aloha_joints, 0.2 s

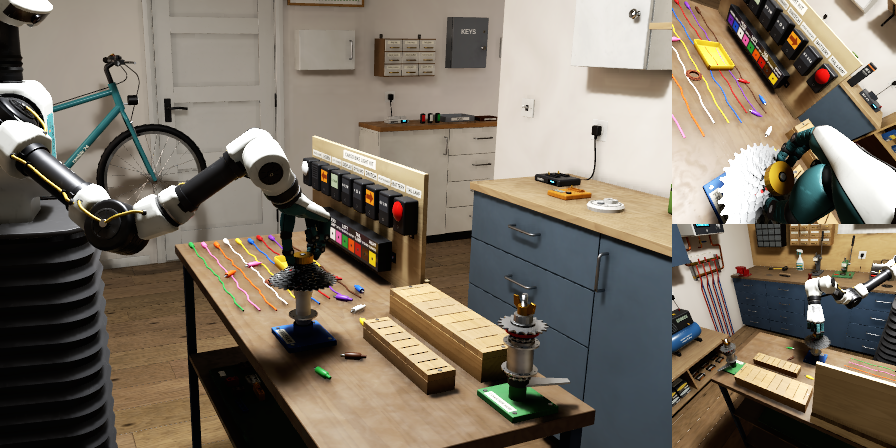R joints 47 35 77 54 -96 -36, 574 -415 177, 0 0 -100, 81 59 0, 46, tips 15 16 124, 24 77 125, 7 77 125, -10 40 66, -21 39 60. Torso joints 378. Base. Camera 328 -1698 581, 23 94 -25, 97 -24 1
[0.825, 0.607, 1.344, 0.939, -1.676, -0.627, 0.48, 0.015, 0.016, 0.124, 0.024, 0.077, 0.125, 0.007, 0.077, 0.125, -0.010, 0.040, 0.066, -0.021, 0.039, 0.060, 0.378, 0.000, 0.000, 0.000]

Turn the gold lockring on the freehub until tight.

[1.002, 0.569, 1.065, 0.993, -1.829, -1.047, 0.48, 0.016, 0.016, 0.124, 0.024, 0.077, 0.125, 0.007, 0.077, 0.125, -0.010, 0.040, 0.066, -0.021, 0.039, 0.060, 0.378, 0.000, 0.000, 0.000]
